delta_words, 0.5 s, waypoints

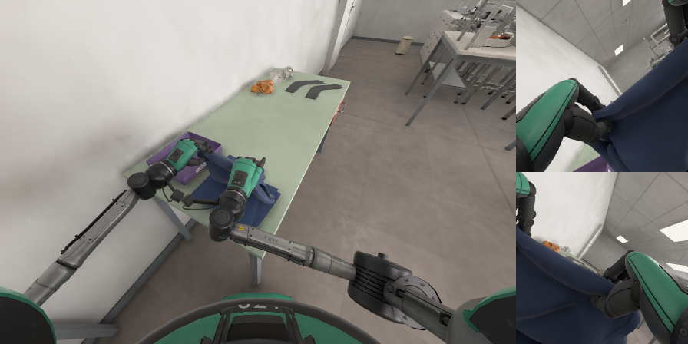R -29 397 366, 22 67 71, 21 -74 64, 3, tips 15 30 124, 21 49 125, 4 48 125, -13 47 122, -28 87 110. L -170 403 447, 45 61 65, -34 79 -50, 4, tips 16 -33 125, 21 -51 126, 6 -52 126, -13 -49 122, -28 -49 109. Base. Head 0 46. Camera 1389, 0 75 66, 100 0 0

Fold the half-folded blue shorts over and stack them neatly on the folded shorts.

R right 20 up 28 away 36 tipnear 2 tipleft 1 close 3t506544476i497475486m501487493r500500500l500501500 L right 19 up 29 away 36 tipnear 2 tipleft 1 close 4t506453474i497527486m498514492r501501499l500500500 B500500500 E500500
